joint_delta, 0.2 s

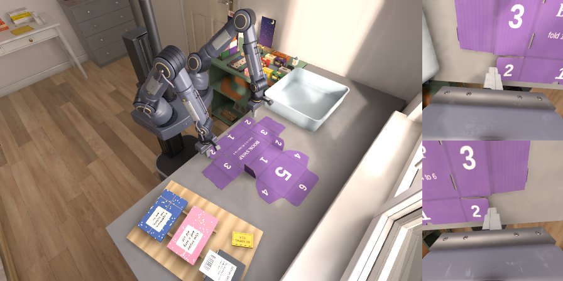R joints -26 45 -23 121 -12 20 27, 377 -151 47, 0 0 -100, -13 -99 0, 0. L joints 2 41 -8 110 -31 29 12, 430 249 47, 0 0 -100, -13 -99 0, 0. Torso joints 515. Base. Camera 815 -617 953, -41 47 -78, 79 61 -5

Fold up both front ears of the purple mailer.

R544530514500497455481500 L534531507485502477478501 B500500500
